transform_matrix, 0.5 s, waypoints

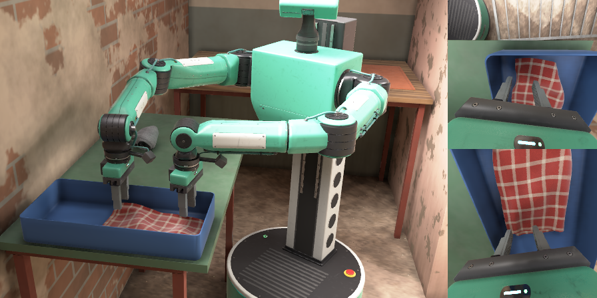R 789 -124 61, 1 0 -100, 87 49 1, 44. L 695 33 55, 0 1 -100, 94 33 0, 44. Base. Camera 1531 806 731, -72 -56 -41, -62 78 2
right matrix: -0.488 0.873 0.011 0.789 0.873 0.488 0.001 -0.124 -0.005 0.010 -1.000 0.061; gripper: 0.044
left matrix: -0.329 0.944 0.000 0.695 0.944 0.329 0.007 0.033 0.007 0.003 -1.000 0.055; gripper: 0.044
base: 0.000 0.000 0.000

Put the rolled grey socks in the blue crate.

right matrix: -0.488 0.873 0.011 0.788 0.873 0.488 0.002 -0.122 -0.003 0.011 -1.000 0.061
left matrix: -0.329 0.944 0.000 0.695 0.944 0.329 0.007 0.035 0.006 0.003 -1.000 0.055
